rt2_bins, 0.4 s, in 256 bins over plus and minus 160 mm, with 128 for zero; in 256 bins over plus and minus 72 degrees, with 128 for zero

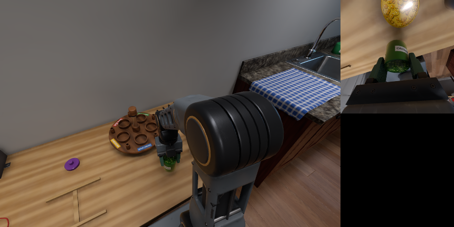R 330 -31 103, -20 5 -98, -26 -97 0, 53. Base. Camera 14 128 660, 67 -34 -66, -46 -89 0

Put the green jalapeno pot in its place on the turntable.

0 197 119 178 128 129 83 133 128 128 128
